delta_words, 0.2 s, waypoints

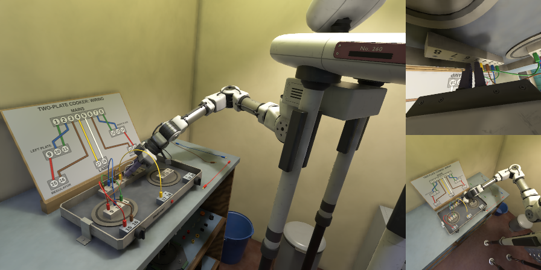R -247 471 783, -65 71 -26, 37 1 -93, 7. Base. Camera 539, 3 35 94, 100 -9 0

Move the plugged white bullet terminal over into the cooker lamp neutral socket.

R right 1 up 15 near 1 tipaway 0 close 7 B500500499
